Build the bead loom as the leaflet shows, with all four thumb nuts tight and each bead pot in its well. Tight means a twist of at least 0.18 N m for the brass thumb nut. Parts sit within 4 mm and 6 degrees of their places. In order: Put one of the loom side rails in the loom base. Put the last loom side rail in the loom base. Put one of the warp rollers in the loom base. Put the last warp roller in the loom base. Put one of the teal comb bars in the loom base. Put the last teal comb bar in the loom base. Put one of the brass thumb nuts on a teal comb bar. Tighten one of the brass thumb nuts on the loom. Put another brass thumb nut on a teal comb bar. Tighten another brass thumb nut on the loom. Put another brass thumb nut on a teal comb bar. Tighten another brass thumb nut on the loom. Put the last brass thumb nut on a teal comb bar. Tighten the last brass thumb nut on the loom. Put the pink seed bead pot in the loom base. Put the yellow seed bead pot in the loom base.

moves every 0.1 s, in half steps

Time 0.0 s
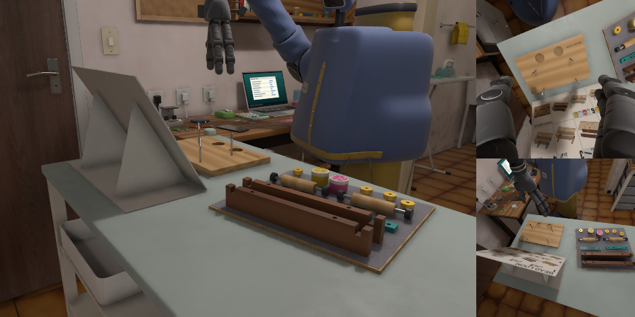C517 R483513518500600500526500403152t500408677i515590678m485590678e492415630

R502498500
B499503503
B498512511
B495524522
B492536533
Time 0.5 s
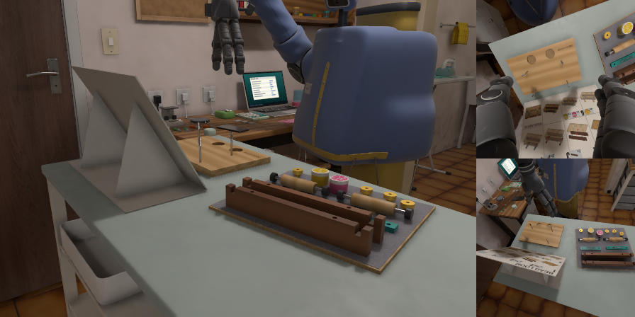C517 R488513510501600499529499404152t500408677i515590678m485590678e494415621

B490546542
B488554549
B486559555
B485562558
B485563558
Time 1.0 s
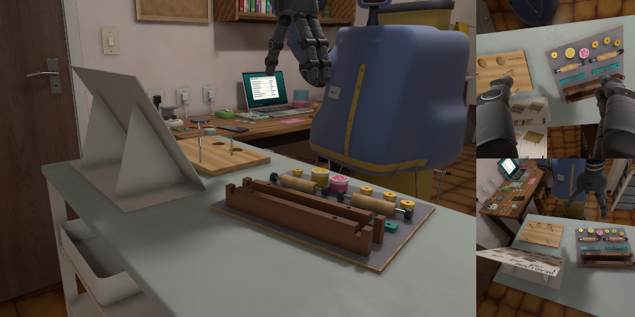C517 R527513464501600500546500411152t500408677i515590678m485590678e511415575

B485561556
B486556552
B489550546
B491541537
B494530527
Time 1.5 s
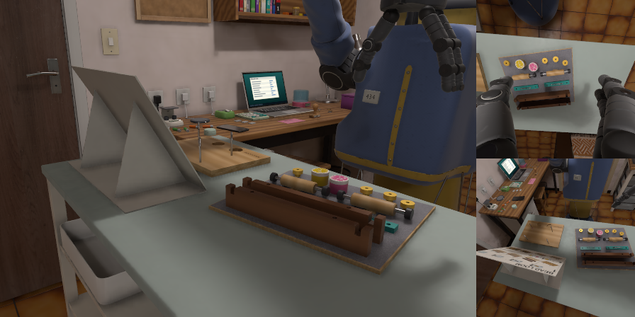C517 R573513427500600500562500421152t500408677i515590678m485590678e537415534

B496517516
hold
hold
hold
hold
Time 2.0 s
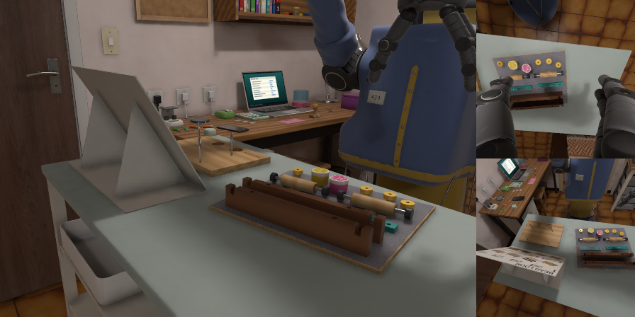C517 R579513423501600500564500423152t500408677i515590678m485590678e541415528

hold
hold
hold
R482516498500482500500t500502500i500498500m500498500
R459534495500460500500t500511500i500489500m500489500
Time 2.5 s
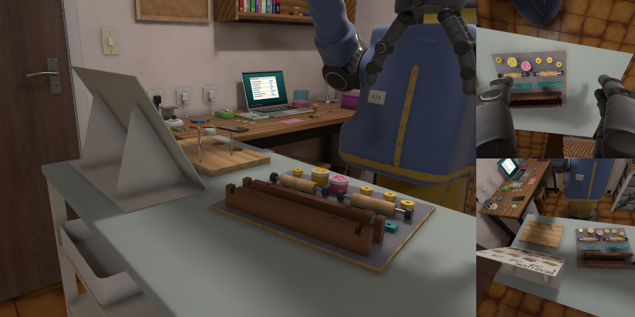C517 R577516422500600500571500429152t500409677i515589678m485589678e540415528

R444546491500448500500t500512500i500488500m500488500
R438550490500444500500t500511499i500489499m500489499e482510500
R438554492500442500500t500508499i500490499m500490499e484508500
R439552494498442500500t500506500i500489500m500489500e484510500
R438552492498440500500t500506500i500488500m500488500
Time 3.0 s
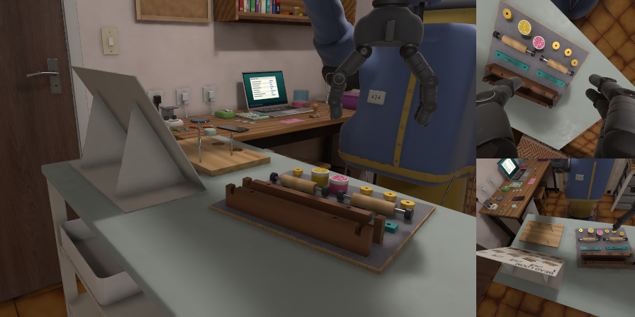C517 R561528420501600501596499470124t500425677i515572678m485572678e536417529

R438552492498440502500t500506500i500487500m500487500
R438552490498442502500t500507500i500488500m500488500
R438552490498442500500t500508500i500488500m500488500
R436552492498442500500t500508500i500488500m500488500e492514487
R436552492498442502500t500509500i500488500m500488500
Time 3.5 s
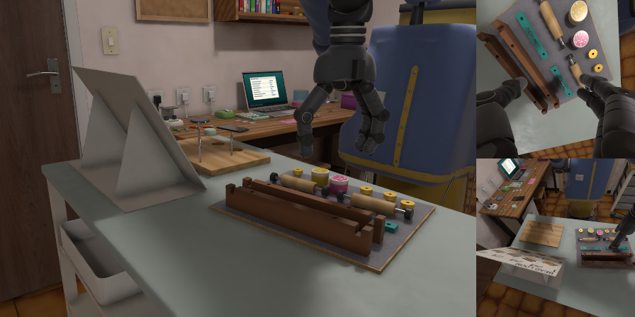C517 R542545417501600500595499531093t500436677i515552678m485552678e533421527

R438552492498442502500t500509500i500488500m500488500
R440550492498442500500t500510500i500488500m500488500
R446544491498450500500t500510500i500488500m500488500e479530481
R457534494498460502500t500510500i500488500m500488500e476532483
R471524496498472502500t500512500i500488500m500488500e478526487
